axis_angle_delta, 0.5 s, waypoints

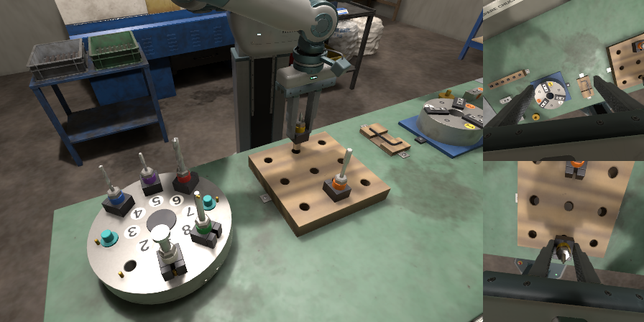R 508 -50 69, 0 0 -100, 23 -97 0, 40. L 638 349 314, 0 0 -100, 0 -100 0, 128. Camera 1037 -289 481, -73 12 -67, 19 98 -3

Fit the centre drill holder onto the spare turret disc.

right position: 3.9 -6.1 8.1; rotation: -0.01 0.01 1.00 13.0; gripper: 2.9
left position: 0.0 0.0 0.0; rotation: 0.54 -0.84 0.04 0.1
